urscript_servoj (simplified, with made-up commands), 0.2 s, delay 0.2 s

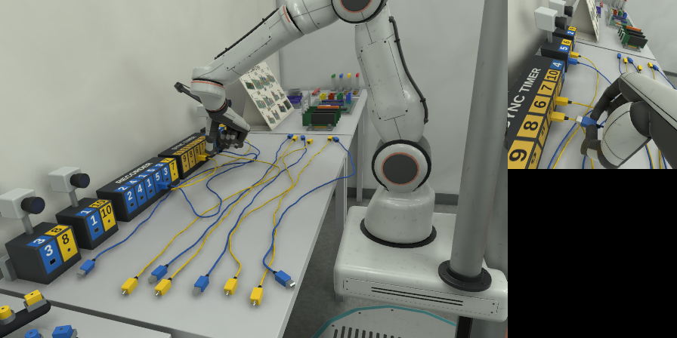R joints 4 10 110 -63 69 112, 605 -172 63, 34 -3 -94, -26 -96 -6, 1, tips 24 51 154, 26 82 157, 9 64 89, -14 61 79, -31 59 72. Torso joints 344. Base. Camera 86 826 429, 35 -87 -36, -94 -34 -8
servoj([0.0638, 0.1660, 1.9129, -1.0981, 1.2096, 1.9619])
rq_move(253)
set_thumb([0.024, 0.051, 0.154])
set_index([0.026, 0.082, 0.157])
set_middle([0.009, 0.064, 0.089])
set_ring([-0.014, 0.061, 0.079])
set_little([-0.031, 0.059, 0.072])
set_torso([0.344])
set_base([0.000, 0.000, 0.0000])

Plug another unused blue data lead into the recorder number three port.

servoj([-0.1207, 0.1407, 1.9450, -1.0855, 1.2482, 1.9781])
rq_move(254)
set_thumb([0.026, 0.062, 0.149])
set_index([0.028, 0.070, 0.150])
set_middle([0.009, 0.064, 0.090])
set_ring([-0.015, 0.061, 0.080])
set_little([-0.030, 0.059, 0.073])
set_base([0.000, 0.000, -0.0002])
